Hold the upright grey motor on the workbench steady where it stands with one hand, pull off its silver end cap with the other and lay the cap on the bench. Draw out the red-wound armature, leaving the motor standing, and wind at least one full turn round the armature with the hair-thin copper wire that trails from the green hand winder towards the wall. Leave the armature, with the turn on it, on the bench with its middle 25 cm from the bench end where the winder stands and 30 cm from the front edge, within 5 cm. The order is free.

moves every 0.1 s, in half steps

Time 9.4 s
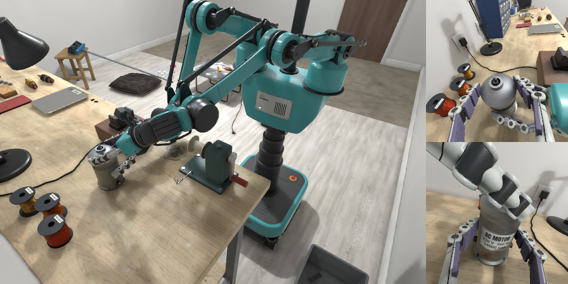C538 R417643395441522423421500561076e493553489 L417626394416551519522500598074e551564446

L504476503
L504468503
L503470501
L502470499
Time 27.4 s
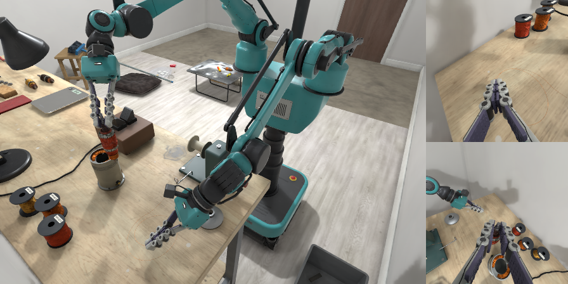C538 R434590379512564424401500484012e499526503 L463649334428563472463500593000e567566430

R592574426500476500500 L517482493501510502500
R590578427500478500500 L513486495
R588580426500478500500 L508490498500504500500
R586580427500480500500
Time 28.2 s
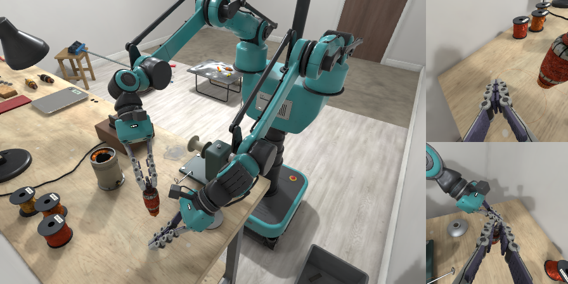C538 R461618354528564429407500463012e501547485 L466647332427563475468500595000e569566428

R523544483
R509526495 L502496504
hold
R500500504
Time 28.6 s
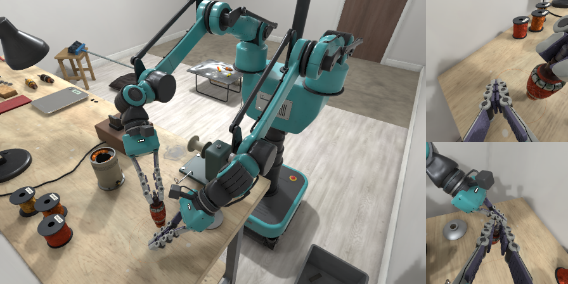C538 R464625352529565429407500463012e502552482 L466647332427563475468500595000e569566428

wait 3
L501496502
hold
hold
L499496503
hold
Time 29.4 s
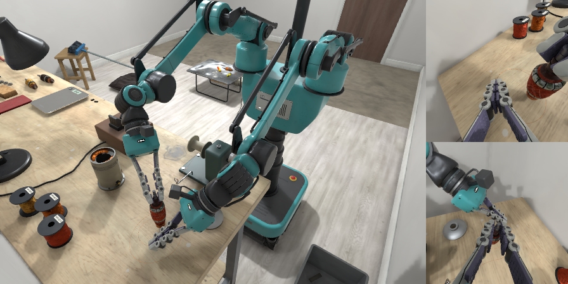C538 R464625352529564429407500463012e502552482 L466647332427563475468500595000e569566428

hold
L511480499498502501500
L521462493498504501500
L538436487499506503500
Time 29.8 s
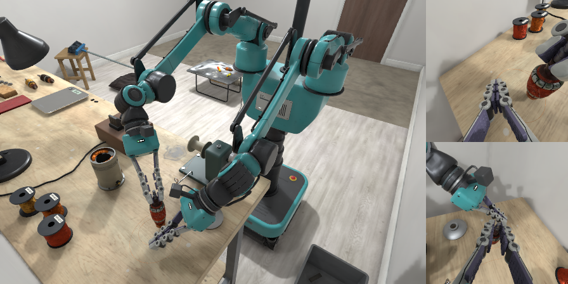C538 R464625352529564429407500463012e502552482 L467645332426563475468500595000e570564428

L551418482499508503500
L561404479
L568398480499506503500
L574394481
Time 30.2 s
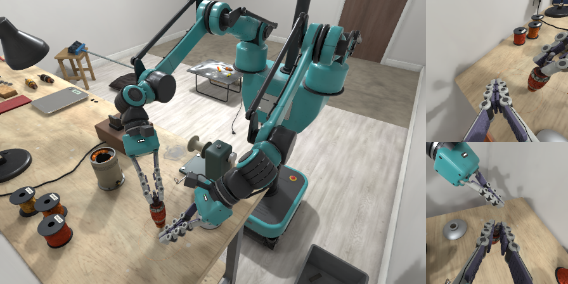C538 R464625352529564429407500463012e502552482 L476630328425562478472500596000e576554428

L579394483499502503500
L583394481500500504500
L585394482
R503496501 L587396481500500504500
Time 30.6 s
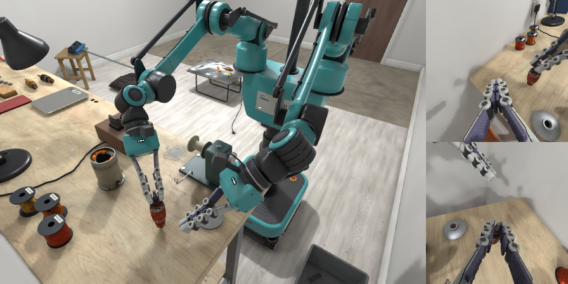C538 R464625352529564429407500463012e502552482 L489613325423560478472500596000e584541429

L589398480
R504496498 L590402477497500504500
R504496495 L591406474
R506496490 L591418467497500504500
